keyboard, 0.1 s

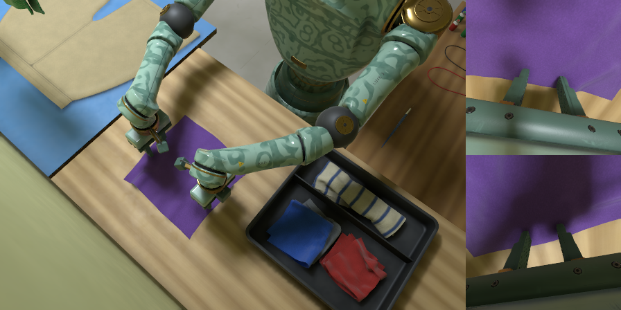R -202 918 438, 2 100 -2, -67 0 -74, 41. L -35 917 289, 1 100 -1, 66 0 75, 44. Base. Camera 933, 1 91 41, 100 -1 0

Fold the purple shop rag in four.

R> f1 z3 L> f1
